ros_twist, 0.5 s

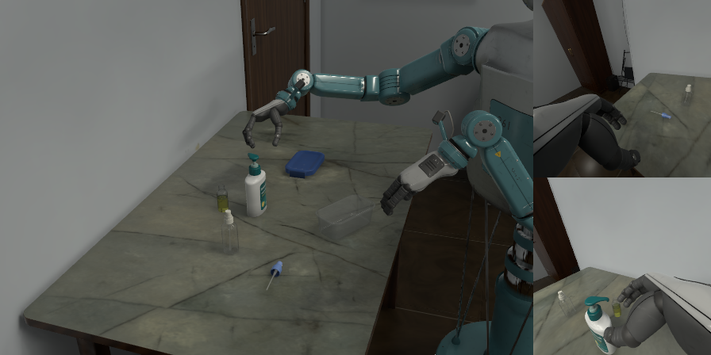R 556 -507 179, 35 65 -67, 88 -48 0, 49, tips 15 15 124, 21 79 125, 4 79 125. L 489 31 238, 12 -46 -88, -97 -26 0, 50, tips 15 -15 124, 21 -79 125, 4 -80 125. Camera 1168 910 866, -35 -81 -46, -91 42 -4

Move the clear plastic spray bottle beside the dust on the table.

right_twist: {linear: {x: 0.001, y: 0.001, z: -0.088}, angular: {x: 0.00, y: 0.00, z: 0.00}}
right_gripper: {position: 0.049}
right_thumb: {thumb_x: 0.000, thumb_y: 0.000, thumb_z: 0.000}
right_index: {index_x: 0.000, index_y: 0.000, index_z: 0.000}
right_middle: {middle_x: 0.000, middle_y: 0.000, middle_z: 0.000}
left_twist: {linear: {x: 0.000, y: 0.000, z: -0.087}, angular: {x: 0.00, y: 0.00, z: 0.00}}
left_gripper: {position: 0.050}
left_thumb: {thumb_x: 0.000, thumb_y: 0.000, thumb_z: 0.000}
left_index: {index_x: 0.000, index_y: 0.000, index_z: 0.000}
left_middle: {middle_x: 0.000, middle_y: 0.000, middle_z: 0.000}
